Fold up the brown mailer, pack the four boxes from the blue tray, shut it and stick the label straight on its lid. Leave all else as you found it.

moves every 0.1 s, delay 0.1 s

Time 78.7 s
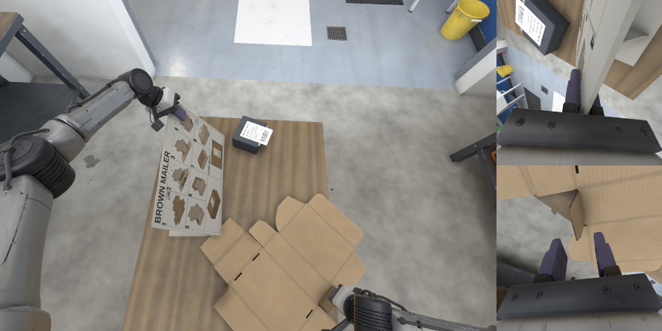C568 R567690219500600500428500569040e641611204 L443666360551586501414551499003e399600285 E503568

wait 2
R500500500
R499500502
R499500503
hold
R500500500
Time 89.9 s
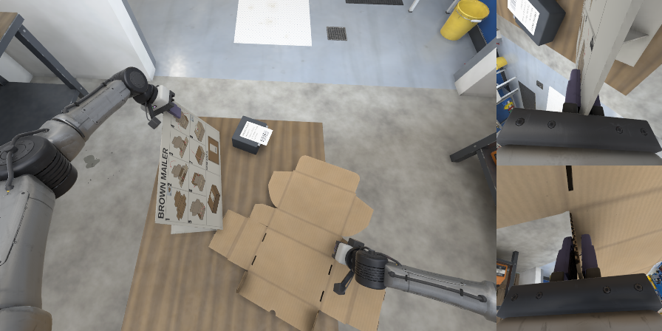C568 R578703257498595532405488529011e640610220 L439667363550586504414550493003e400600285 E503568

R485500524
R484500519507491505500
hold
R484500513
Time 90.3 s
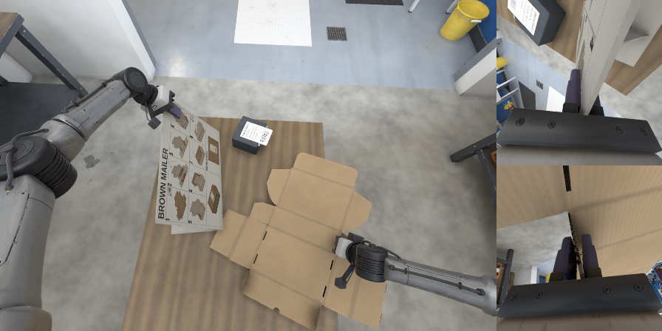C568 R578703261497594533404488526012e639609221 L439667363550586504414550493003e400600285 E503568

R484500510505492506500
hold
hold
R486501505505493510500
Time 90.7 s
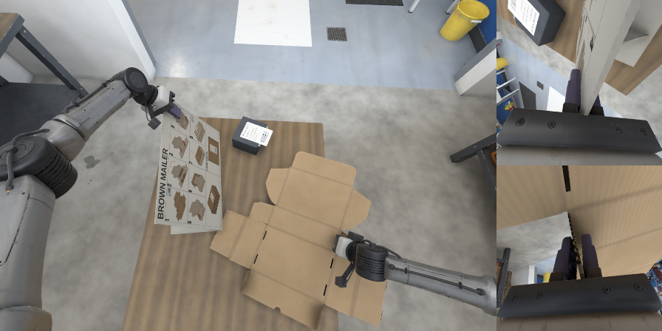C568 R578703263496594534404487525012e639609221 L439667363550586504414550494003e400600285 E503568

R488501504506493515500
R490501504506492518500
R490501505506492518500
R490502507506491518500
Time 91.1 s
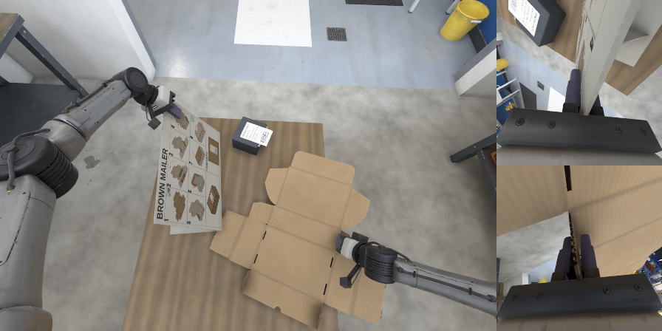C568 R579703263482591538406472521008e641607218 L439667363550586503414550494003e400600285 E503568

R489502510505490518500
R488501513505489517500
R488500515506489514500
R487500516506490510500
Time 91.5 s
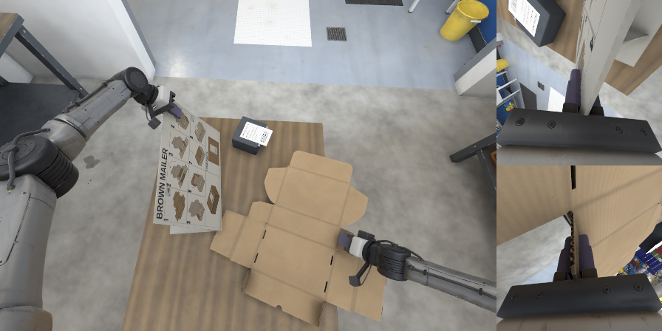C568 R581703265462584539412454514005e643604216 L439667363550586503414550494003e400600285 E503568

R486500516505492507500
R485500515504493506500
R484500514504493505500
hold
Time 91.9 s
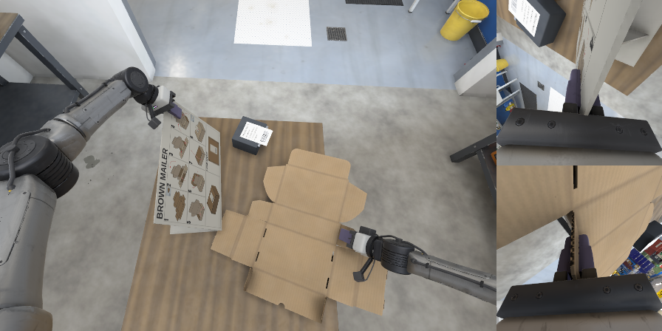C568 R582704268457582538414450510005e643603218 L439667363550586503414550494003e400600285 E503568

R483500509
hold
hold
hold
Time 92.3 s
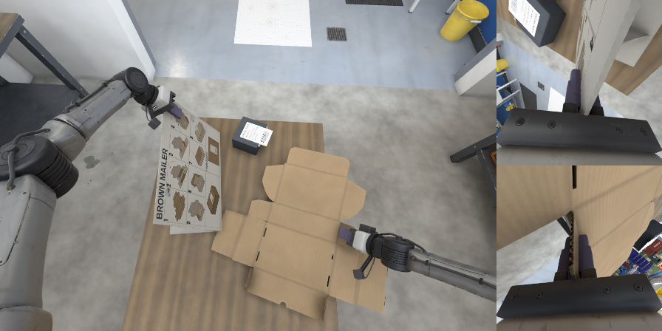C568 R582703270457581539414450509004e643603219 L439667363550586503414550495003e400600285 E503568

hold
R483502505502494503500
R484502508502493502500
R483501512501492501500
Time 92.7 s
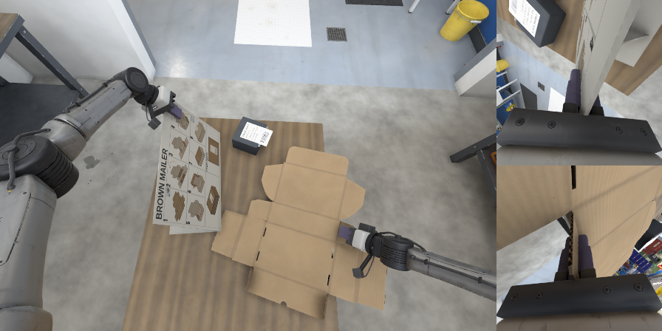C568 R581703271457582539413451508003e643603220 L439667363550586503414550495003e400601285 E503568

R483501516501492500500
R483500520502491499500
R483500525502491498500
R482500529503490497500e486497541
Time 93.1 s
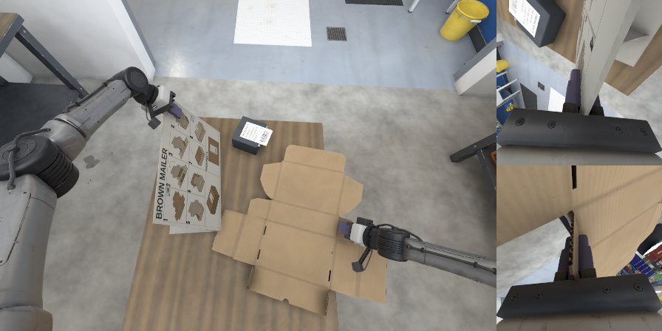C568 R582703275462586535410457508004e641601228 L439667363550586503414550495003e401600285 E503568

R480499532504489497500e484497542
R478498533504489498500e483499537
R477498532504489500500e483500533
R477499529505489503500e485502526
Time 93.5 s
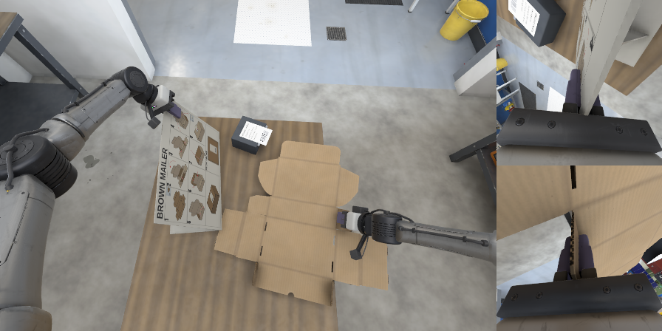C568 R582703283470591530406467504005e637596241 L439666363550587504414550494003e400600285 E503568

R476499526506489505500e486503522
R476499524506490506500
R476499521506490506500
R477499516
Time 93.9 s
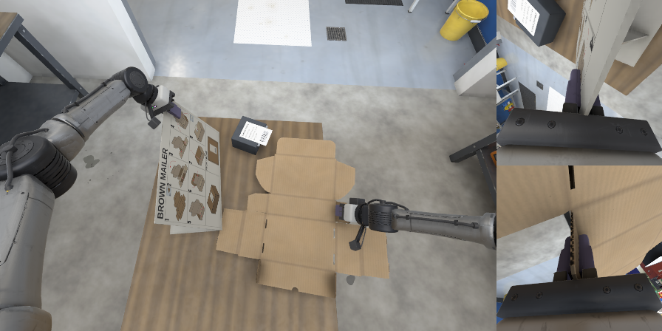C568 R581703289470591528405469500005e633594250 L439666363550587504414550493003e400600285 E503568

hold
hold
hold
hold
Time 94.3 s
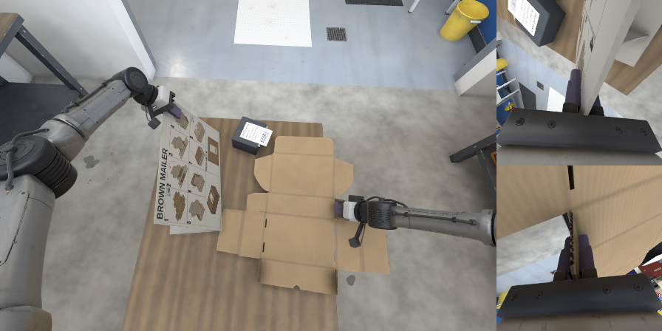C568 R581703291470591529405469498005e633594251 L439666363550587503414550494003e400600285 E503568

R480501504e497509500
Re499512495
Re500513493
Re500513492
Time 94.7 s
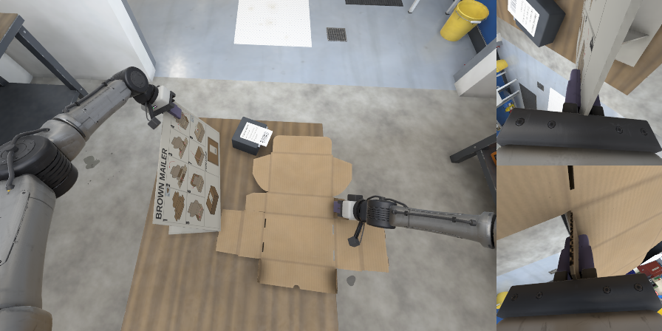C568 R580703292469590530405468497004e633595249 L439666363550587503413550495003e400600285 E503568

Re499513493
Re499513493
Re499513492
Re498515492
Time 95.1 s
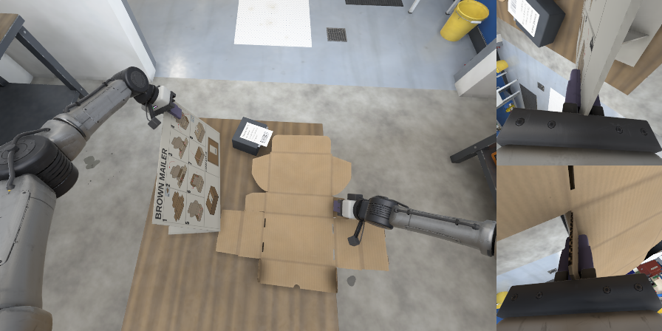C568 R579702293468590530405468496003e635599243 L439666363550587503413550495003e400600285 E503568

Re498514492
Re498514491
Re497516490
Re497516490
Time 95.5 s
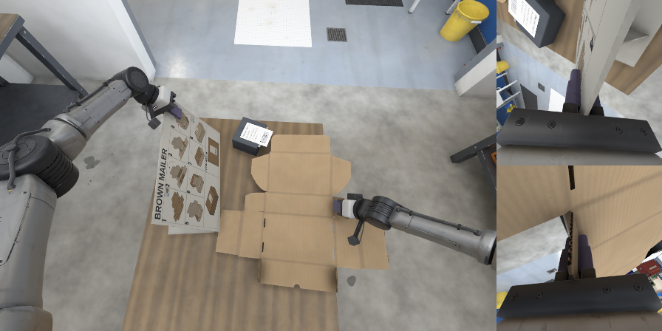C568 R579703293468590531406467495003e636604237 L439666363550587502413550496003e401600285 E503568

Re496516491
Re496516489
Re495517488
R487503495500496504500e494517491
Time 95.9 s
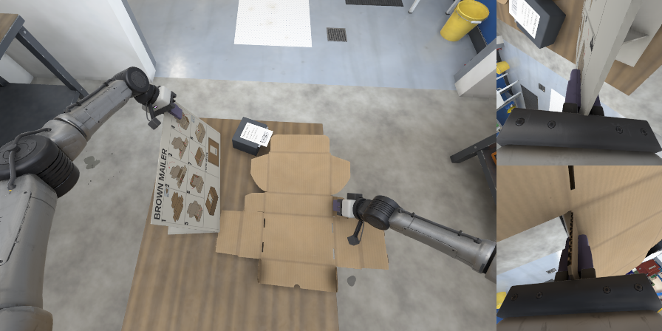C568 R579702293467589531406467495003e636610231 L440666363550587502414550496003e401600285 E503568

R488504496497497504500e494511500
R489505498493498504500
R490505502492497504500
R489505505492497504500
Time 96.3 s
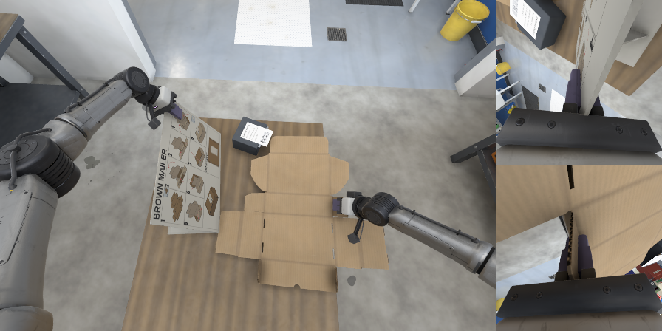C568 R579703294467591524406466498003e635613229 L440667363550586502414550497003e401601285 E503568

R489505508493496503500
R488503511494495502500
R487502514496494501500
R485502515499493501500
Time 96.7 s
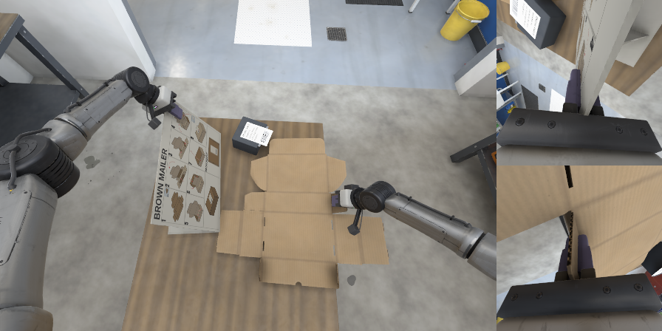C568 R579705297468594512405467502003e632614235 L440666363550586502414550496003e401600285 E503568

R483501514501493503500
R482500513501493505500
R487502508500495504500
R494501503
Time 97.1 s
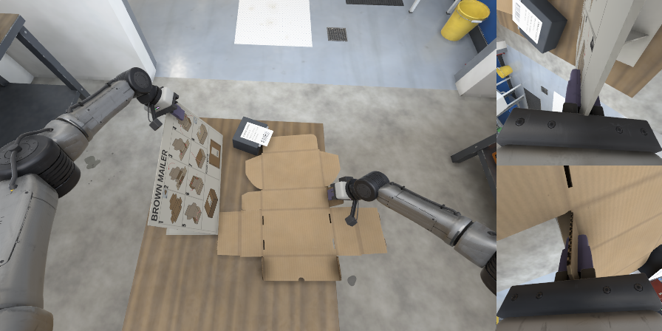C568 R576705303467594509406467496002e628615241 L441666362550586500414550499003e401601285 E503568

R494500503501497502500
hold
R493499502
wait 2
R493498501
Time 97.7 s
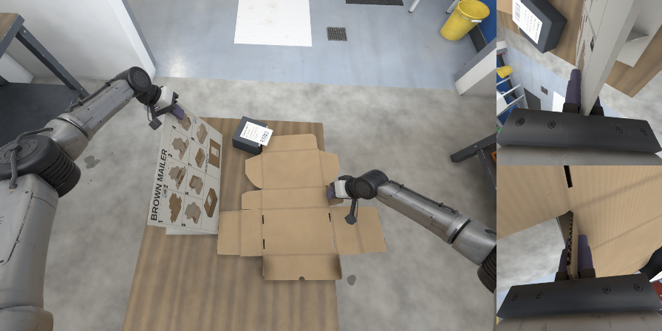C568 R576705303468594508405468496002e627616242 L441666362550586500414550499003e401600286 E503568

Re501504502 L509520491e498512497
Re504507501 Le494515497
Re505510501 Le493518496
Re504510500 Le494519496
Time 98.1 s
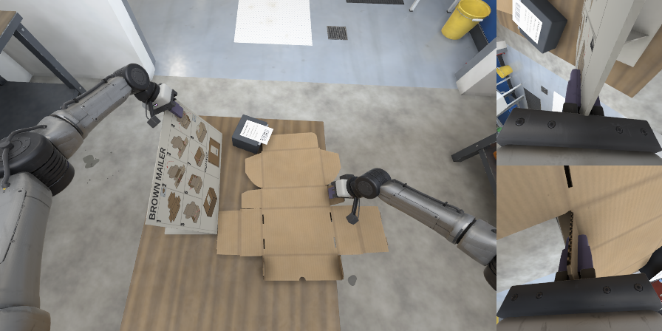C568 R576701303467594508405468496002e629613242 L441662362550586500414550499003e400597286 E503568

Re504511500 L509521491e494519496
R493499502e503510500 Le495518496
R493500502e502509501 Le496517496
Re500507501 L509522491
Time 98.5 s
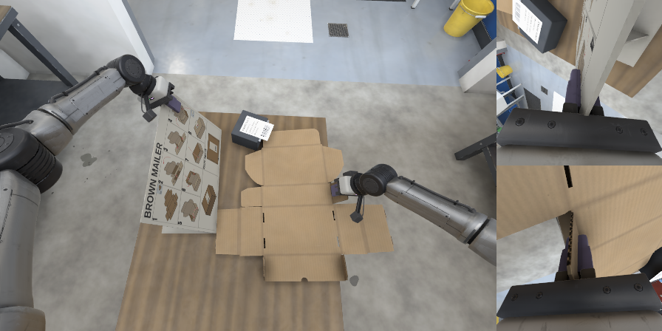C568 R576694303468594508405468496002e631610241 L441655362550586500414550499003e397594285 E503568

hold
hold
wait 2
R497500499501497501500 L508518492
R501500498500497500500 L506514494500500499500
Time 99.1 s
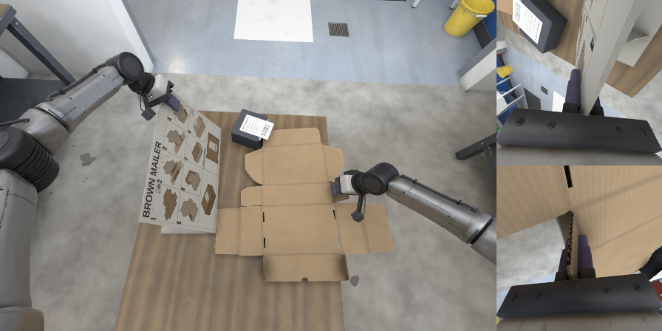C568 R576693304467594508405468496002e632609241 L441654362550586500414550499003e396593285 E503568

R505502496498497499500 L504511495
R509504494497497497500 L503507497
R509505495498499495500 L501503499500500500500
R507505496498502495500 L500500500
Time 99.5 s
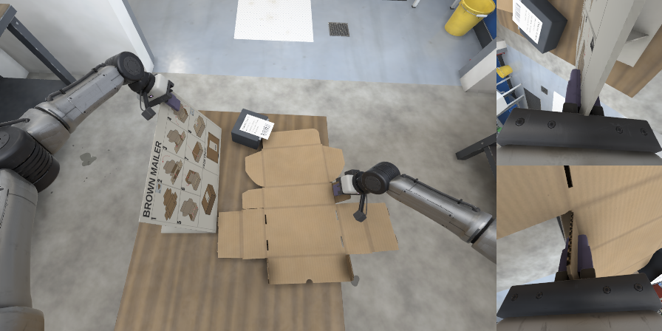C568 R578693303469595506405470493002e632609241 L441654362550586500414550499003e396593286 E503568

R505507497498503493500 L499500500
R505510497498503491500
R505511496497503490500 L499499501
R506511495497504489500
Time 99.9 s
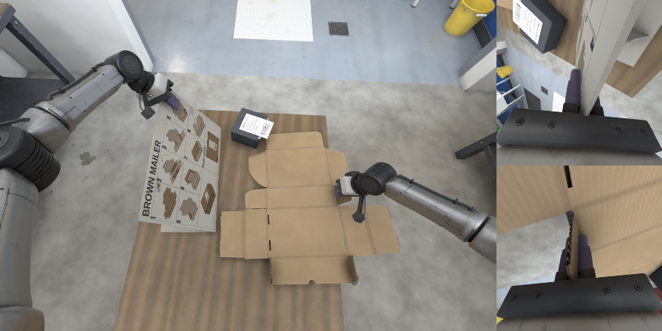C568 R580696302480598504402480497002e631610242 L441654362550586500414550499003e396593286 E503568

R506510496497504489500 L499499503
R506510496497503490500 L498499505500499500500
R504508497498503493500 L497499509500498500500
R503506498499502495500 L495500512500498500500
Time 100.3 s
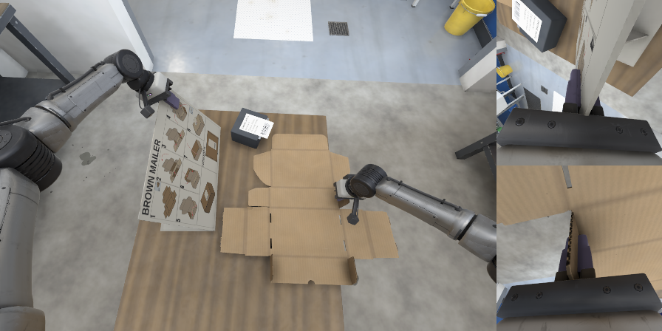C568 R583700300495600501400495503002e628612244 L441654363550587501413550499003e397593286 E503568

R502503499499501497500 L494500515499497500500
L493500517499496500500
L494500515500497500500
L495500512499498500500
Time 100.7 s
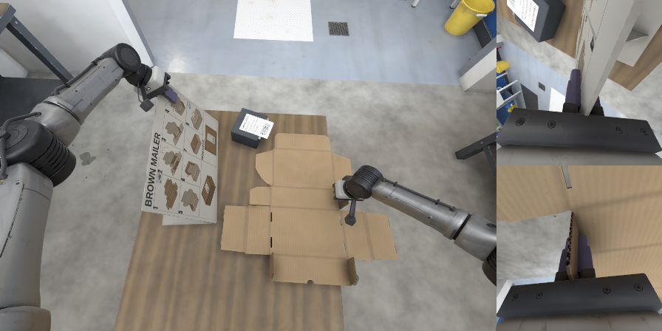C568 R583701299500600501400500505002e628613245 L438654369550587503413550496003e404593290 E503568

L496500509499498500500
L498500506500498500500
L498500502
L499500501500499500527
